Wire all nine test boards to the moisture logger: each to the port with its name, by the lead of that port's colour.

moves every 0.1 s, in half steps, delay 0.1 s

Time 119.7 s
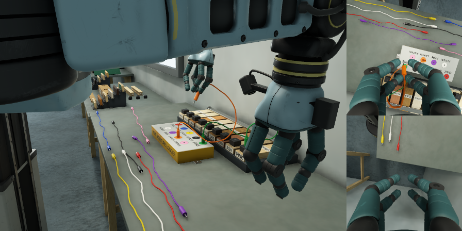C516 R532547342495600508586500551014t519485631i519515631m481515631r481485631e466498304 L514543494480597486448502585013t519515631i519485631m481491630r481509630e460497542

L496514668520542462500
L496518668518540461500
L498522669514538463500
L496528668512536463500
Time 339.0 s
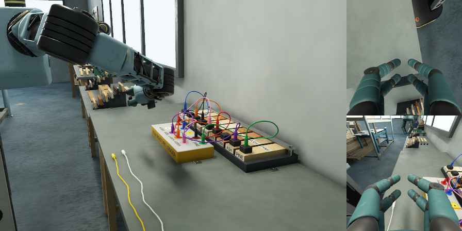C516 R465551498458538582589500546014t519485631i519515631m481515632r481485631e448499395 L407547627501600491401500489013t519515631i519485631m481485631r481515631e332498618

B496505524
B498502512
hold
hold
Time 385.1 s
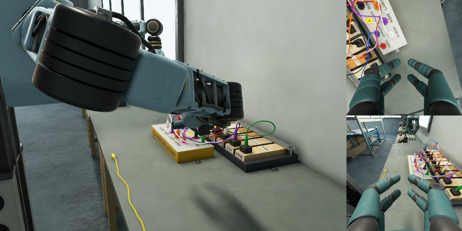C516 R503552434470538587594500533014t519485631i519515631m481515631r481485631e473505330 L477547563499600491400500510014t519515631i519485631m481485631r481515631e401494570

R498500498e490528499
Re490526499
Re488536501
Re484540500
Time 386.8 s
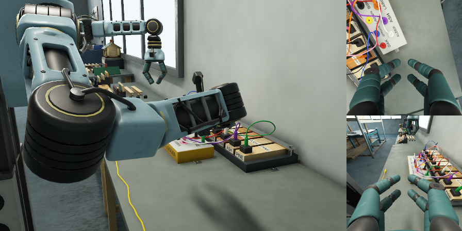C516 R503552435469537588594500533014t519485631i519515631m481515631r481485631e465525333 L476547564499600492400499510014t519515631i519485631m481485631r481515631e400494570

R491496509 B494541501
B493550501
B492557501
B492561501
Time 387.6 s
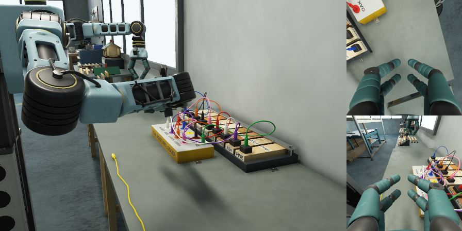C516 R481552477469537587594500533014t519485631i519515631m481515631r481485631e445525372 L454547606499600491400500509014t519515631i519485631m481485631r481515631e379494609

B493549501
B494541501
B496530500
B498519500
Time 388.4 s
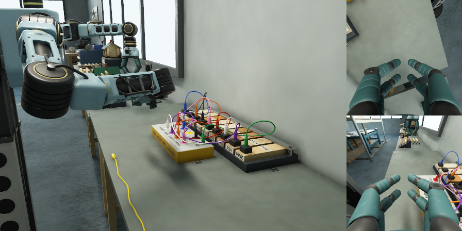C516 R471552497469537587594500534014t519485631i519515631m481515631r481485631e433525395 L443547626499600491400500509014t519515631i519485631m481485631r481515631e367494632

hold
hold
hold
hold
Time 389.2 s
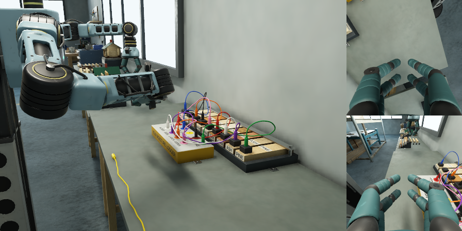C516 R469552497469537588594500533014t519485631i519515631m481515631r481485631e433525395 L443547626499600491400500509014t519515631i519485631m481485631r481515631e366494632

R401504461508500503500e394514476
R392530454510500503500
R398560454510500505500
R421596464510500505500
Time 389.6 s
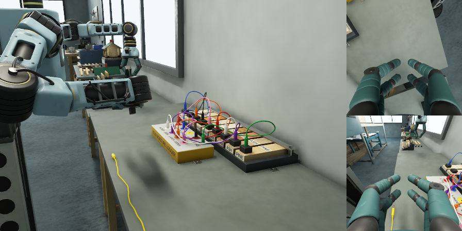C516 R453554490469533589594499533014t519485631i519515631m481515631r481485631e417525391 L442547626499600491400500509014t519515631i519485631m481485631r481515631e366494632

R446620475510500505500
R469626487508498503500
R483618492506498503500e500544524
R490598497
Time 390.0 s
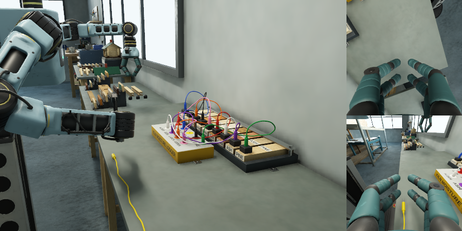C516 R445574487469526591595500533014t519485631i519515631m481515631r481485631e404532393 L443547626499600491400500509014t519515631i519485631m481485631r481515631e367494632

R494578497
R496554498
R498536498
R498520500
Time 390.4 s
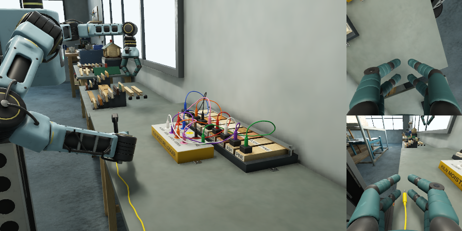C516 R444587486468525591594500533014t519485631i519515631m481515631r481485631e405538397 L443547626499600491400500509014t519515631i519485631m481485631r481515631e367494632

R500512500
hold
hold
hold
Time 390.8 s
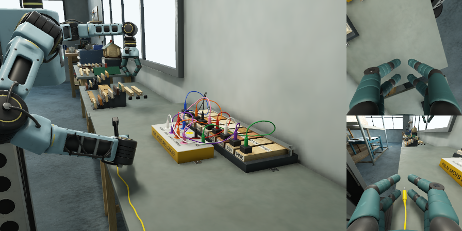C516 R444589486468526591594500533014t519485631i519515631m481515631r481485631e405540398 L443547626499600491400500509014t519515631i519485631m481485631r481515631e367494632

R498500498
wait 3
R500504498
R500510498
R500522498
R500532498500498500500
R500534500
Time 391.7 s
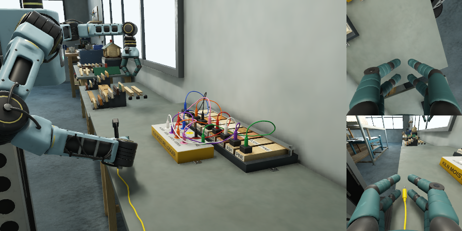C516 R444591486468526591594500533014t519485631i519515631m481515631r481485631e405541399 L443547626499600491400500509014t519515631i519485631m481485631r481515631e367494632

R498532500
R498524500
R498518498
R498510498
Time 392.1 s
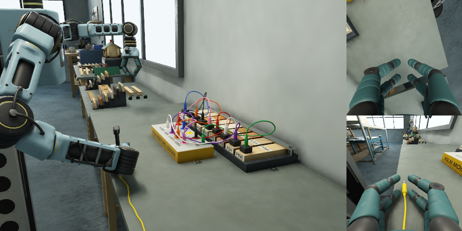C516 R444596486467525591594500534014t519485631i519515631m481515631r481485631e406544401 L443547626499600491400500509014t519515631i519485631m481485631r481515631e367494632

R498506498
hold
hold
Rm500491499r500509499
Rm500482493r500519493
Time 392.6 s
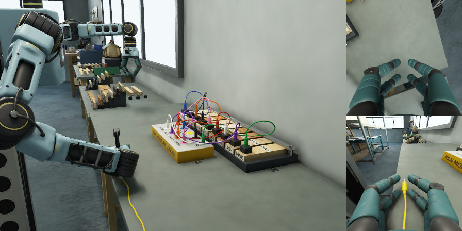C516 R444597486467526591594500534014t519485631i519515631m481515631r481485631e406544402 L443547626499600491400500509014t519515631i519485631m481485631r481515631e367494632

Rr500517493
Rm498489495r499510495
Rm498490496r498510496
Rm498490496r498510496
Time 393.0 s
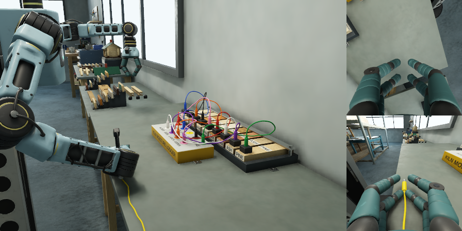C516 R444598486467526591594500534014t519485631i519515631m481509630r481491630e406544402 L443547626499600491400500509014t519515631i519485631m481485631r481515631e367494632

Rm497491496r498510496
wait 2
R500494500
R500482500
R498462500
R498440500496498498500
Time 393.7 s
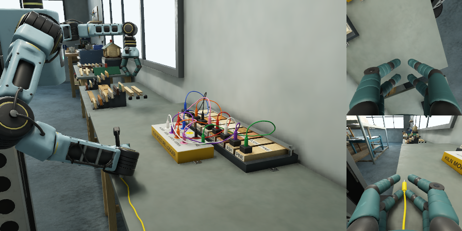C516 R444596486467526591594500534014t519485631i519515631m481509630r481491630e406544401 L443547626499600491400500509014t519515631i519485631m481485631r481515631e367494632

R502412502485496493500
R507386507471494487500e536412443
R520364520458490482500
R531356533452486479500
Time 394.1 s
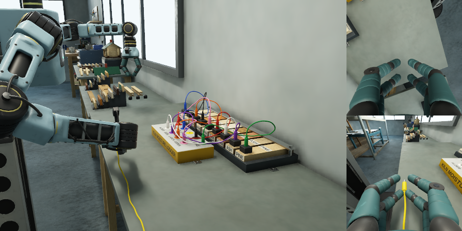C516 R445581486467538586593500536014t519485631i519515631m481509630r481491630e407535395 L443547626499600491400500509014t519515631i519485631m481485631r481515631e367494632

R535380537456488480500
R535412535463490482500
R535436529469494485500e591454515
R538444526471494485500e576496529
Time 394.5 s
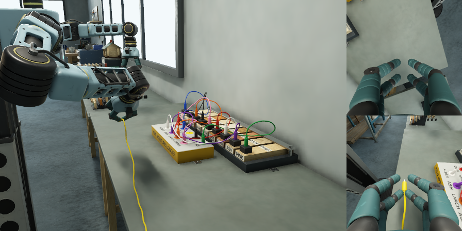C516 R451562492466562571590500543014t519485631i519515631m481509630r481491630e426517390 L443547626499600491400500509014t519515631i519485631m481485631r481515631e367494632

R544450528469494485500
R553456537466492481500
R564460546460490478500
R581466560454488472500
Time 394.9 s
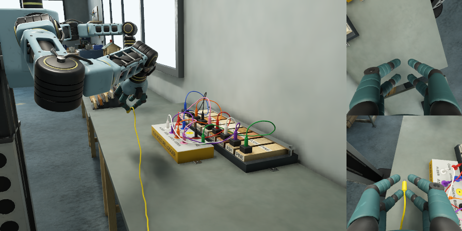C516 R459555497470577556588501547014t519485631i519515631m481509630r481491630e439522397 L442547626499600491400500509014t519515631i519485631m481485631r481515631e366494632

R594474569449488467500
R603486576445486463500e621492670
R607496576443486461500e610442659
R611506577443486461500e593408647
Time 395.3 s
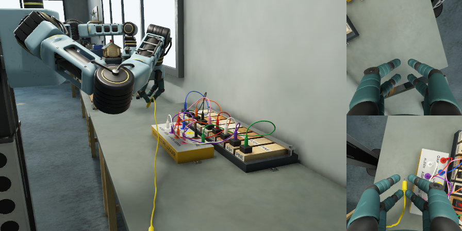C516 R476552508482594527585501553014t519485631i519515631m481509630r481491630e460530423 L443547626499600491400500509014t519515631i519485631m481485631r481515631e366494632

R617516575446486459500e573390643
R626532574448486457500e544412647
R624550570452486457500e518444650
R597572553461488464500e498482626
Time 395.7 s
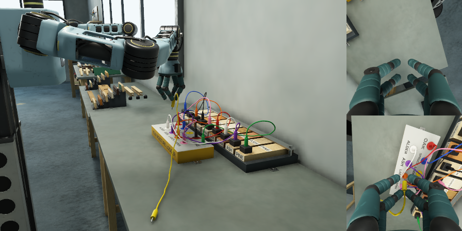C516 R497556521503600494580502560014t519485631i519515631m481509630r481491630e474514448 L443547626499600491400500509014t519515631i519485631m481485631r481515631e366494632

R563590534471490471500
R531590515
R512578503
R502558498
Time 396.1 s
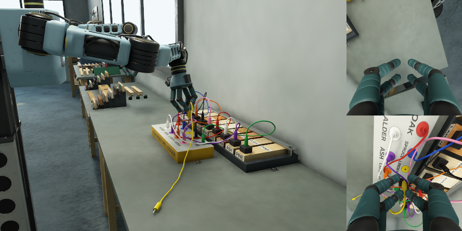C516 R508570527518596476577501564014t519485631i519515631m481509630r481491630e473513466 L443547627499600491400500509014t519515631i519485631m481485631r481515631e366494632

R498540498
R498524498
R498514498
R498506498
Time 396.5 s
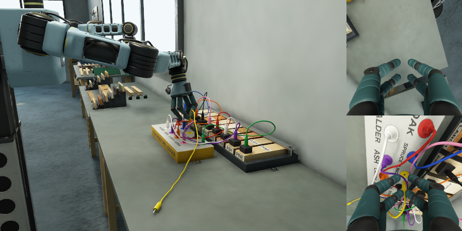C516 R508577527518596477577500564014t519485631i519515631m481509630r481491630e472517467 L443547626499600491400500509014t519515631i519485631m481485631r481515631e366494632

hold
R498500498
hold
R498500498
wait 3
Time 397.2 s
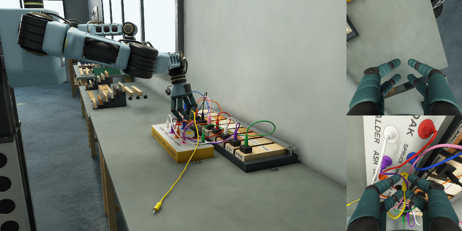C516 R508577527518596478577500564014t519485631i519515631m481509630r481491630e472517467 L443547626499600491400500509014t519515631i519485631m481485631r481515631e366494632

hold
R499498494
hold
hold
hold
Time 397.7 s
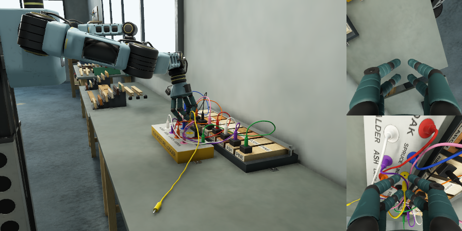C516 R508577526518596478577500564014t519485631i519515631m481509630r481491630e472517467 L443547626499600491400500509014t519515631i519485631m481485631r481515631e366494632

R500500498
hold
hold
R498508498
R498514500
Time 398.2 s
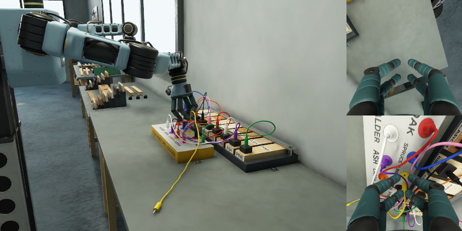C516 R508578526518596478577500564014t519485631i519515631m481509630r481491630e472517467 L443547626499600491400500509014t519515631i519485631m481485631r481515631e366494632

R498516500
R498514500
R498512498
R498510496
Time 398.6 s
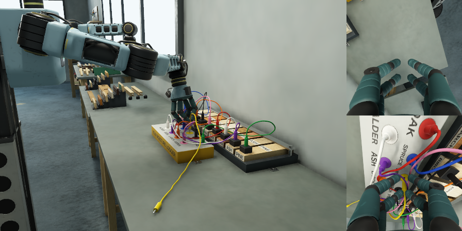C516 R508580527518596478577500564014t519485631i519515631m481509630r481491630e471518468 L443547626499600491400500509014t519515631i519485631m481485631r481515631e366494632

R498508496
R498508498
hold
hold
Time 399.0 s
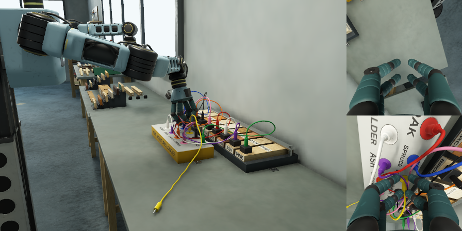C516 R508582527518596478577500564014t519485631i519515631m481509630r481491630e471519468 L443547626499600491400500509014t519515631i519485631m481485631r481515631e366494632

hold
R498492496
R498486496
R497484490
R494490481
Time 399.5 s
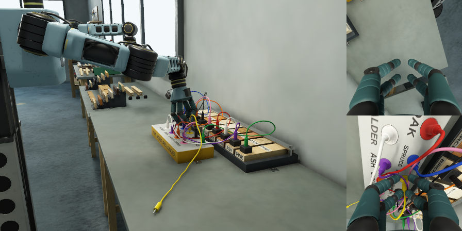C516 R508581527518596478577500564014t519485631i519515631m481509630r481491630e471519467 L443547626499600491400500509014t519515631i519485631m481485631r481515631e366494632

R491496473
R489500471
R492502477
R497504490
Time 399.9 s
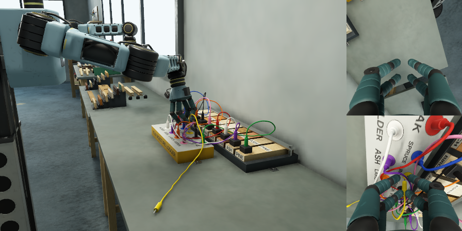C516 R507580523519596478577500564014t519485631i519515631m481509630r481491630e472519463 L443547626499600491400500509014t519515631i519485631m481485631r481515631e366494632

R505502515
R511502535
R514498545
R514498544
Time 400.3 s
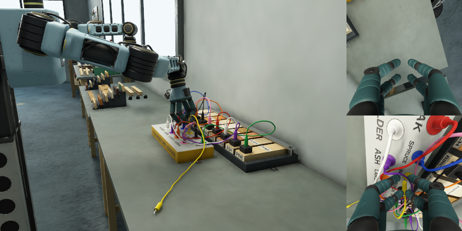C516 R508581525518596478577500564014t519485631i519515631m481509630r481491630e471519465 L443547626499600491400500509014t519515631i519485631m481485631r481515631e366494632

R513498537
R509498531500500498500
R506498523
R503498510
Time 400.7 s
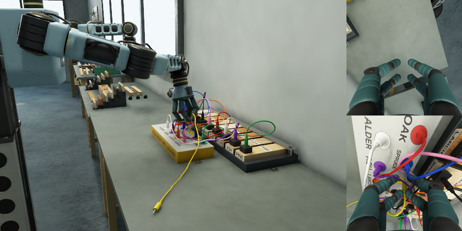C516 R510581531518596477577501564015t518482632i519513631m481509630r481491630e469518474 L442547626499600491400500509014t519515631i519485631m481485631r481515631e366494632

R499500494
R494500479
R489500471e514498463
R487498467
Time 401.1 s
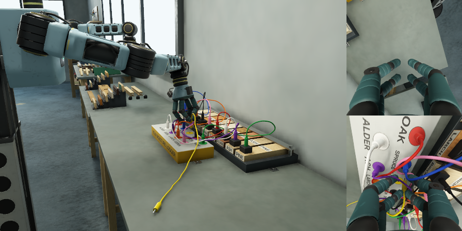C516 R510581531519595477577500564017t518481632i519514631m481508630r481491630e469518474 L443547626499600491400500509014t519515631i519485631m481485631r481515631e366494632

R489498473
R492498479
hold
hold
